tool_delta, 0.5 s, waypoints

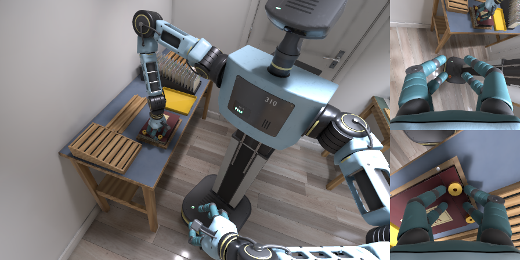R -112 803 688, 0 100 0, -69 0 -73, 31, tips 18 -23 131, 19 23 131, -19 23 131, -19 -23 131. L 78 555 178, -31 74 59, 49 -41 77, 31, tips 19 24 131, 19 -23 131, -19 -23 131, -19 23 131. Base. Camera 1667, 8 73 67, 99 -11 0

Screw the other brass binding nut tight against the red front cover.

R504510503499500439499t500500500i500500500m500500500r500500500 L500500500500500500501t500500500i500499500m500500500r500500500 B500500500
